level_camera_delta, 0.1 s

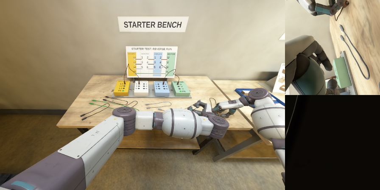R 587 616 428, -4 100 -4, -93 -2 37, 6, tips 24 40 134, 26 77 135, 9 55 93. L 358 530 457, -45 42 79, -86 5 -51, 11, tips 24 -36 133, 26 -81 135, 9 -54 93. Base. Head 0 43. Camera 622, 0 68 73, 100 0 0

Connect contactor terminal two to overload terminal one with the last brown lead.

R501503499499500499496t500502500i501495500m499500500 L501500501500500500501t500501500i500500500m500500499 B500500500 E501500
